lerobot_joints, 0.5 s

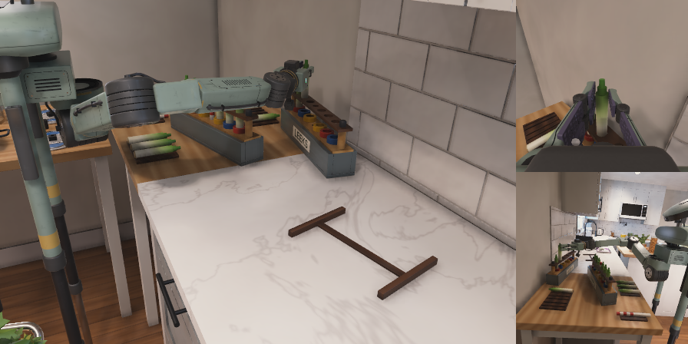R joints 78 113 -94 100 -143 -25 -107, 853 -49 220, 71 70 0, 70 -71 0, 21. Torso joints 612. Base. Camera 248 -1189 512, 34 83 -44, 93 -37 1
{"j1.pos": 77.7, "j2.pos": 112.7, "j3.pos": -93.5, "j4.pos": 100.4, "j5.pos": -142.9, "j6.pos": -25.2, "j7.pos": -106.8, "grip.pos": 18, "t1.pos": 611.7, "forward.pos": 0.0, "left.pos": 0.0, "turn_left.pos": 0.0}

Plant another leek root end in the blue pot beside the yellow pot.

{"j1.pos": 77.2, "j2.pos": 106.4, "j3.pos": -95.7, "j4.pos": 102.1, "j5.pos": -144.8, "j6.pos": -23.4, "j7.pos": -112.0, "grip.pos": 16, "t1.pos": 611.7, "forward.pos": 0.0, "left.pos": -0.1, "turn_left.pos": 0.0}
